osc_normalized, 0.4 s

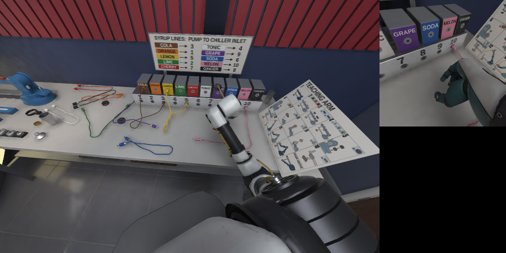R 461 -425 103, 43 11 -89, 11 -99 -7, 16, tips 15 25 124, 15 69 125, 6 43 74, -10 41 66, -21 39 59. Base. Head -25 48. Camera 75 -41 600, 58 -28 -76, -42 -91 1

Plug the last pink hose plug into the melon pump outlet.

[0.011, 0.018, 0.003, -0.004, 0.002, 0.000, 0.67, 0.000, 0.000, 0.000, 0.000, 0.000, 0.000, 0.000, 0.000, 0.000, 0.000, 0.000, 0.000, 0.000, 0.000, 0.000, 0.001, 0.002, 0.001, 0.000, 0.000]
